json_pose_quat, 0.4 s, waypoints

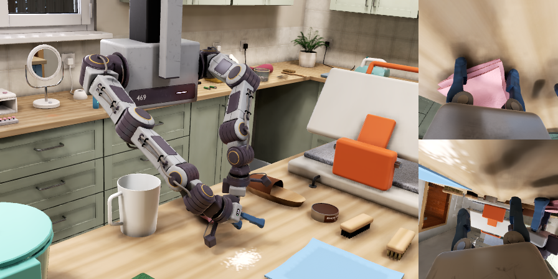R 560 -55 53, 23 82 -53, -90 -3 -44, 72. L 430 23 13, 0 0 -100, 70 -72 0, 72. Base. Camera 1371 -933 671, -71 63 -31, 65 76 6
{"right": {"position": [0.560, -0.055, 0.053], "rotation": [0.451, -0.696, 0.529, 0.180], "gripper": 0.072}, "left": {"position": [0.430, 0.023, 0.013], "rotation": [0.001, 0.926, 0.377, -0.001], "gripper": 0.072}, "base": [0.000, 0.000, 0.000]}

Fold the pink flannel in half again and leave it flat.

{"left": {"position": [0.441, 0.029, 0.013]}}
